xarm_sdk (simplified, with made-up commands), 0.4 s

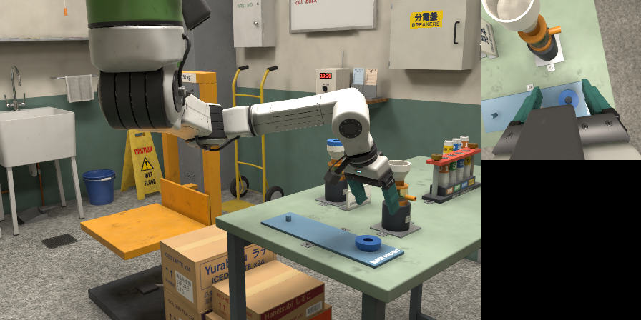R 870 54 966, 43 8 -90, 18 -98 0, 80. Camera 126 -744 1326, 44 87 -23, 89 -45 -3
arm.set_servo_cartesian([869.6, 54.4, 966.2, -179.8, -26.0, 10.3])
arm.set_gripper_position(721)

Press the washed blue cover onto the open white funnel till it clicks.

arm.set_servo_cartesian([838.4, 40.4, 927.1, -179.8, -25.6, 7.0])
